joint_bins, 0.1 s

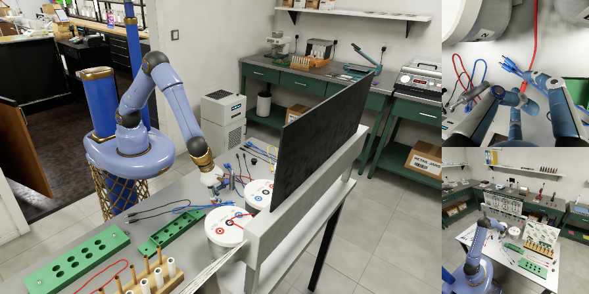R joints -7 34 -8 110 -136 -31 -90, 550 70 66, 21 28 -94, -56 -75 -35, 33, tips 0 28 102, 20 11 147, -20 11 146. Torso joints 580. Base. Camera 1102 -564 794, -57 64 -51, 75 67 2

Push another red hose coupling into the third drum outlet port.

129 134 131 125 131 132 125 59 128 128 129 128 128 128 128 128 128 128 128 128 128
